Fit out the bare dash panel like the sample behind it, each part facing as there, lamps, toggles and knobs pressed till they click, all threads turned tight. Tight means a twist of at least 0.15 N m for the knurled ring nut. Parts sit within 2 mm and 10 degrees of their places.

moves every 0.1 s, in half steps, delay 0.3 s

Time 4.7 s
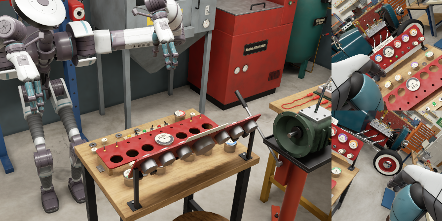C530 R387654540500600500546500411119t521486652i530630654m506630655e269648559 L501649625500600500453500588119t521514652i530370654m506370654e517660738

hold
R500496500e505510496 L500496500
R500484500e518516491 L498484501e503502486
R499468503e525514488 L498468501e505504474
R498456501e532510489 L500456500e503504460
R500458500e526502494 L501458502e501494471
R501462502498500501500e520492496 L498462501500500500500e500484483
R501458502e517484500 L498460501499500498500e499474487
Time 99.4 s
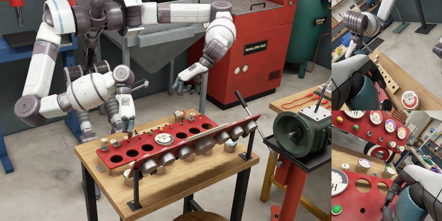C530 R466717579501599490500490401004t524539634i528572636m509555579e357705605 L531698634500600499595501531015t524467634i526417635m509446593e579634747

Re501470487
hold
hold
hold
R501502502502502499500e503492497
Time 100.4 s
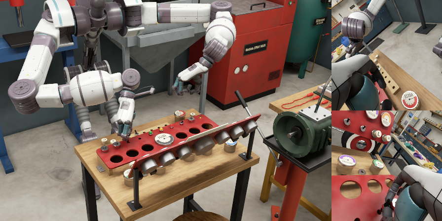C530 R464720576497599490476489403004t524539634i528572636m509555579e358681593 L530697634500600499595501531015t524467634i526417635m509446593e579634747

R501506504504512499500e513472490
R503504501e508476493
Re504478494
R500502500e502478495
R500504500e502480495
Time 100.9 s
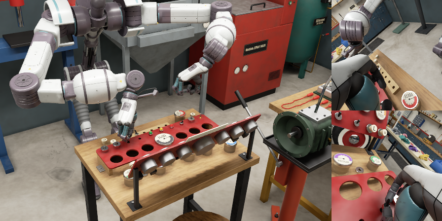C530 R465722577497600493466492406004t524539634i528572636m509555579e362671589 L531698634500600499595501531015t524467634i526417635m509446593e579634747

R500504500e502480495
R500506500e502480495
R500506500e500480496
R500506500e503482497
R500508500e503482497
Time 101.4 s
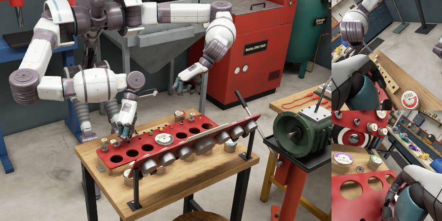C530 R465723577497600493466492406004t524539634i528572636m509555579e363666588 L531698634500600499595501531015t524467634i526417635m509446593e579634747

R500508500e503482497
R500508500e503480497
Re503484497
hold
hold
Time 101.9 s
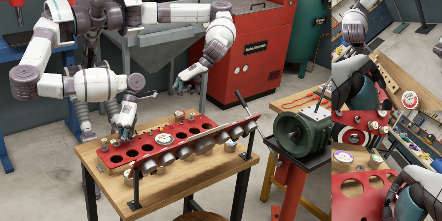C530 R465725577497600493466492406004t524539634i528572636m509555579e363661587 L531698634500600499595501532015t524467634i526417635m509446593e579634747

R500502500
hold
hold
Re499490498
R500504500t502516493i502485491m500500501e503482497
R500510500t503525487i504477485e503480497
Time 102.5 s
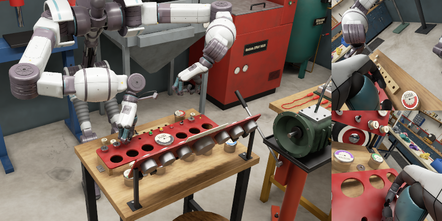C530 R465725577497600493466493406004t524539634i528572636m509555579e363660586 L530698634500600499595501531015t524467634i526417635m509446593e579634747

R498516501t504528484i506474482e506486498
R500522500t504529484i506473482e502496499
R500528500m500500499
R500532500
R498538501
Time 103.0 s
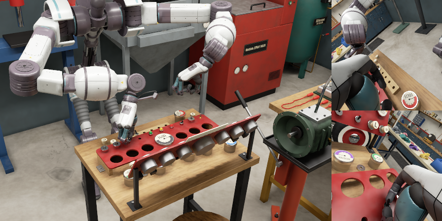C530 R465725577497600493466492406004t524540633i527572636m509555580e364656586 L530697634500600499595501531015t524467634i526417635m509446593e579634747

hold
hold
R500528500
R500518500
R500510500
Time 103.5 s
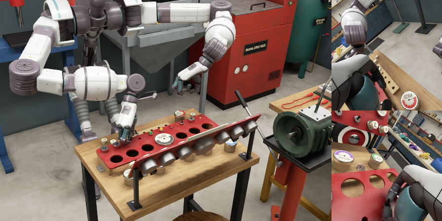C530 R465725577498600492466492406004t524540633i527572635m509555579e364656586 L530697634500600499595501531015t524467634i526417635m509446593e579634747

R500502500
R500502500501500502500
hold
hold
hold
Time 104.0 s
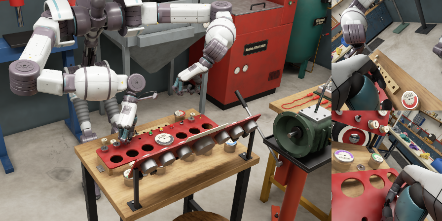C530 R465725577497600493466493406003t524540634i527572636m509555579e364656586 L531698634500600499595501532015t524467634i526417635m509446593e579634747

Rt503522488i505478487
Rt501508496i502492496
Rt500499500i501500500
Ri500501500
Rt500499500
Rt500498500i499502500
Rt500496500i499504500
Rt500492500i499510499m500499504
Rt500492500i499510499m500499508
Rt499496499m500498509
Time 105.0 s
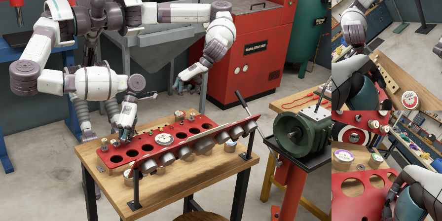C530 R465725577497600493466493406007t525537634i526574636m509555579e364656586 L531698634500600499595501532015t524467634i526417635m509446593e579634747

Rt500501500i500502500m500500508
Rt500502500m500500506
R500496500m500501504e504488499
R500480500e505466496
R504458499e506438493
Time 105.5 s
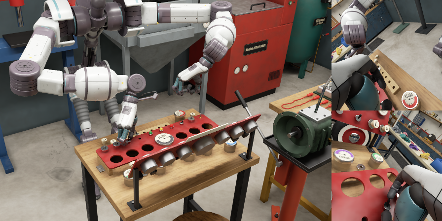C530 R465725577497600493466493406016t524532634i526584635m509554591e364656586 L531698634500600499595501532015t524467634i526417635m509446593e579634747

R519442484504504499500e521414494
R534436467506506498500e533426497
R545440456507508497500e532454500
R547452455507508497500e530476501
R538464461507508495500e529486501
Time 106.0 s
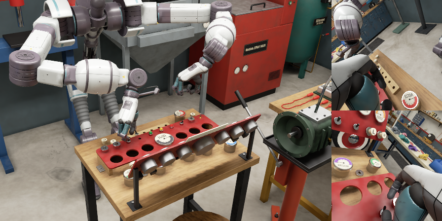C530 R468715574498600495464494407016t524533633i526583635m509554593e368641585 L530697634500600499595501531015t524467634i526417635m509446593e579634747

R526474473503506497500
R514482486
R505494496
R499500498500500500500
hold
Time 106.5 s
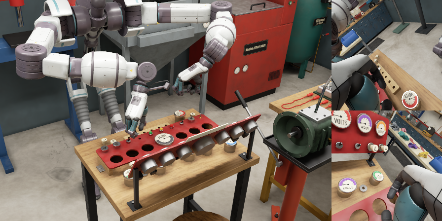C530 R477706566500600500459500409016t524533633i526583635m509554593e374638585 L531698634500600499595501531015t524467634i526417635m509446593e579633747

R500502500
Rt500497504i499505506m500500505
Rt500485515i500519517m498506527
Rt499468519i501535518m498535552
Rt501464514i504536510m501565553
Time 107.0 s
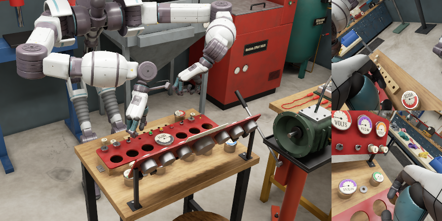C530 R477706565500600500459500409016t524533634i526584636m509554593e374637585 L531698634500600499595501531015t524467634i526417635m509446593e579634747

Rt499470503i505519502m503561531
Rt497484498i507510499m501541508
Rt497493498m501519500
hold
hold
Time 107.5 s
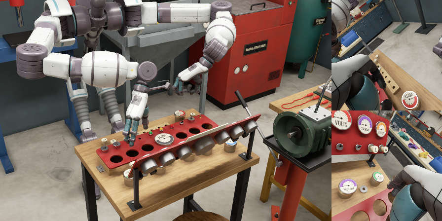C530 R477706565500600500459500409115t523489653i531627654m509621655e374638585 L531698634500600499595501531015t524467634i526417635m509446593e579634747

hold
R506502493500502500500t500507502i500498501m500498500
R512506487500504500500t500510502i500494501m500494500
R520510481500504500500t500512501i500491500m500491500
R527512476500504500500t500511500i500490500m500490500
R534512471498506501500t500509499i500491499m500490499
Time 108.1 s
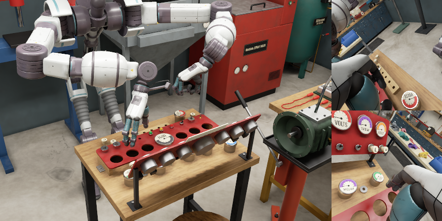C530 R477706565500600500458500409118t521490653i534627655m509629655e376638585 L530698634500600499595501532015t524467634i526417635m509446593e579634747

R536516466498508501500t500509500i500491500m500490500e543506506
R540518465498508501500t500510500i500490500m500489500e546506507
R541520462497508499500t500506500i500490500m500489500e549508509
R542520464497506499500t500504500i500496500m500490500
R540520465497506499500t500503500i500496500m500495500
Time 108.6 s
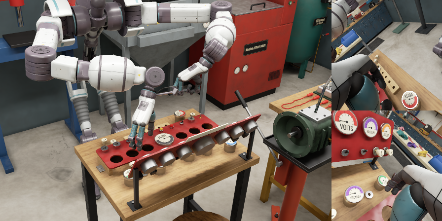C530 R485710557499600500453499412085t522507653i533611655m509613654e386640586 L531698634500600499595501532015t524467634i526417635m509446593e579634747

R534520467498506501500t500503500m500497500
R531520470498506501500t500504500m500498500
R527518476497506499500t500516499i500492500m500491499
R521518483t500501500i500499500m500499500
R512516487m500502500
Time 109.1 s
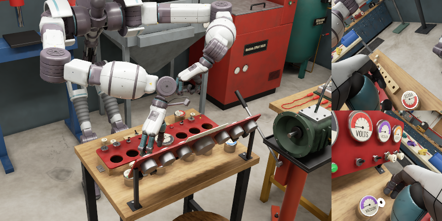C530 R494714549499600499448499415069t522513653i533602655m509602655e396643589 L531698634500600499595501531015t524467634i526417635m509446593e579634747

R508514493500502500500
R505508496
hold
hold
hold
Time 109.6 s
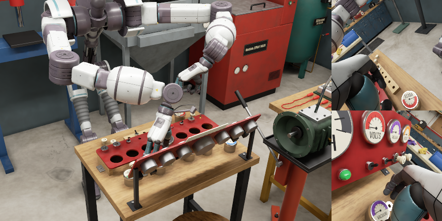C530 R499719544499600499445498416064t522516653i533600655m509600654e403647591 L530698634500600499595501531015t524467634i526417635m509446593e579634747

R500510500e498498501
R501520502497498499500
R501526502
R500526500
R500522500
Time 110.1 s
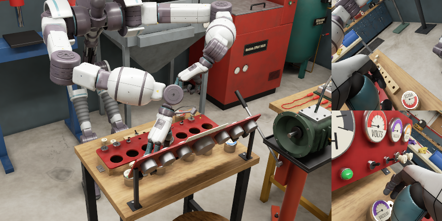C530 R499721544499600498445498416065t522516653i533600655m509601654e404647591 L530698634500600499595501532015t524467634i526417635m509446593e579634747

R500516500
R500508500
hold
hold
hold
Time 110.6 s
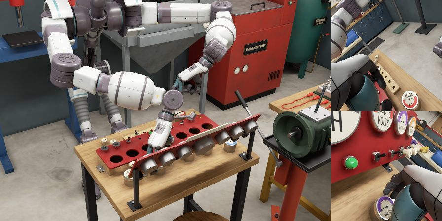C530 R499726544499600498446497416065t522516653i533600655m509601654e404650591 L531698634500600499595501531015t524467634i526417635m509446593e579634747

Rt500504500i500497500m500497500
Rt500507500i500493500m500493500
Rt500510500i500490500m500490500
Rt500511500i500489500m500489500
Rt500499500i500499500m499500500
Rt500506499i500498499m500499499
Rt501513497i499495498m500497498
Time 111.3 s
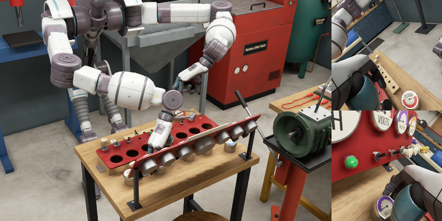C530 R499726544499600497446497416051t521521654i534593655m509593655e404650591 L531698634500600499595501531015t524467634i526417635m509446593e579634747

Rt501517497i499492498m500493498
R500488500
R500466500t501516498i499490499m500492499
R488442507500496500500e477464490
R466428518500490500500m500492498e445452481
R439434531500482500500e408454474
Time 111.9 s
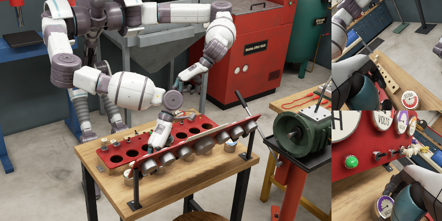C530 R499725544499600498446498416050t521523653i534593654m509593654e404650591 L531698634500600499595501532015t524467634i526417635m509446593e579634747

R416454542502474499500e384466473
R406476546502472499500e377476478
R410490545503472501500e380484486
R425502539503476501500e402494492
R445510529503482501500e428498497
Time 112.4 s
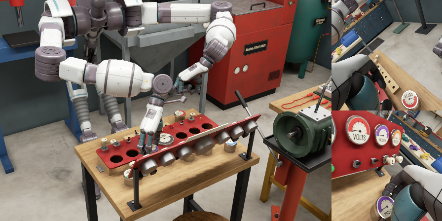C530 R486710551500600497459497409050t521522653i534592655m509592654e380639586 L531698634499600499595501532015t524467634i526417635m509446593e579634747

R466512518503490501500
Rt503517497
R499502503501498502500
hold
hold
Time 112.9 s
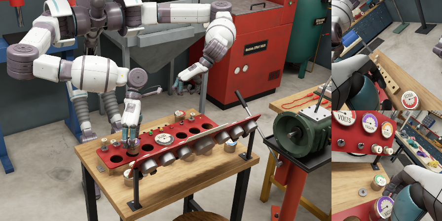C530 R472711559500600497473497404050t521522653i534592655m509592654e365638585 L530697634499600499595501532015t524467634i526417635m509446593e579634747

hold
hold
R497500499501504497500
R497504497503508497500
R497508497
R499510498
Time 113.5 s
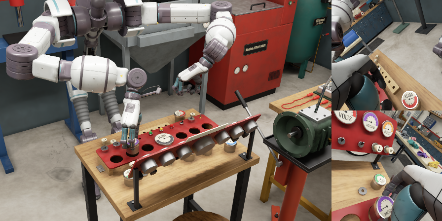C530 R471711559500600498474498403050t522522653i534593655m509592654e364638585 L530698634500600499595501531015t524467634i526417635m509446593e579634747

R500510500
R501510502
R501512502
R500512500
R500512500
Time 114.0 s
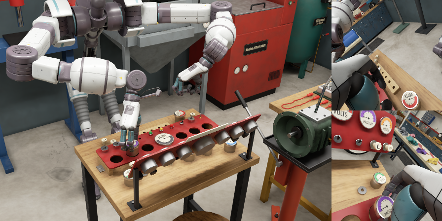C530 R471713559501600499471499404050t522522653i534593655m509592654e364640585 L531698634500600499595501531015t524467634i526417635m509446593e579634747

R500510500
R500510500
R500510500t500517497
R500510500
R500510500
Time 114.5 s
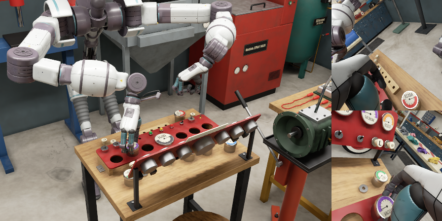C530 R471717559501600499471499404050t522522653i534593655m509592654e365642585 L531698634500600499595501531015t524467634i526417635m509446593e579634747

R500510500e500500500
R498512501e500500500
R500510500e500502500
R501510502e500504500
R501506502
